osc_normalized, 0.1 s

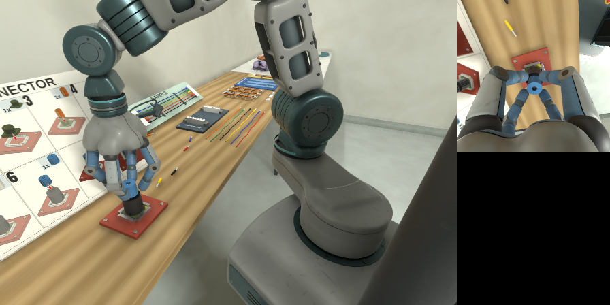R 389 260 87, 0 0 -100, -83 56 0, 36, tips 0 -28 157, 28 0 158, 0 28 157, -28 0 158. Base. Camera -52 361 405, 66 -56 -51, -64 -77 1

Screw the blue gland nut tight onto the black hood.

[0.003, 0.005, 0.001, -0.001, -0.013, 0.233, 0.64, 0.000, 0.000, 0.000, 0.000, 0.000, 0.000, 0.000, 0.000, 0.000, 0.000, 0.000, 0.000, 0.000, 0.000, 0.000]
